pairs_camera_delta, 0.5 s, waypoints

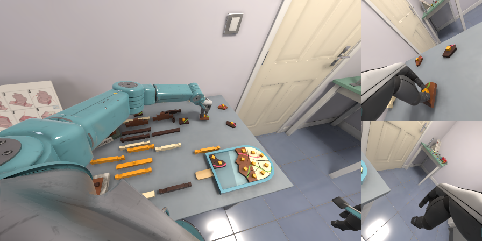R 473 292 354, 0 69 72, 91 -30 29, 18, tips 16 24 125, 15 70 125, 7 44 74. L 144 -37 735, 0 69 72, -71 51 -49, 3, tips 15 -34 125, 16 -59 126, 6 -44 70. Base. Head 32 46. Camera 551, 0 -69 -72

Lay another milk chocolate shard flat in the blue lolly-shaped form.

R: position x=+0 y=+0 z=+0 grip=-1 thumb thumb_x=+0 thumb_y=+0 thumb_z=+0 index index_x=+0 index_y=+0 index_z=+0 middle middle_x=+0 middle_y=+0 middle_z=+0 | L: position x=+21 y=+34 z=-83 rotation rx=-0.2 ry=-1.8 rz=-1.9 grip=-3 thumb thumb_x=+0 thumb_y=-6 thumb_z=-1 index index_x=+1 index_y=+6 index_z=-2 middle middle_x=+0 middle_y=+0 middle_z=-2 | base forward=+0 left=+0 turn_left=+0.0
